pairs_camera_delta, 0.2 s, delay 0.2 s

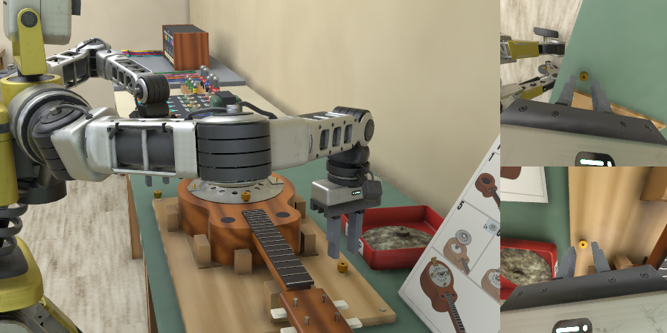R 156 137 1004, 0 95 31, -87 15 -48, 30. L -213 29 1376, 0 95 31, 90 -13 42, 30. Base. Camera 485, 0 -95 -31

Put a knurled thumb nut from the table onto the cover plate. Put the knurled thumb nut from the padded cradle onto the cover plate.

R: position x=+1 y=+15 z=+7 | L: position x=+0 y=+16 z=+7 rotation rx=+0.0 ry=-0.1 rz=+0.0 | base forward=+0 left=+0 turn_left=+0.0
